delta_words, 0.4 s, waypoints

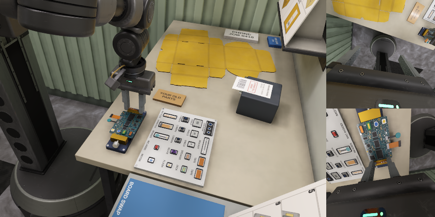R -67 482 565, -1 100 0, -96 -1 29, 35. L -89 222 885, 0 100 0, -21 0 -98, 110. Base. Camera 530, 2 65 76, 100 -4 0

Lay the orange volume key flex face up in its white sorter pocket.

R right 82 down 5 away 6 tipaway 0 close 5 L right 0 B500500500
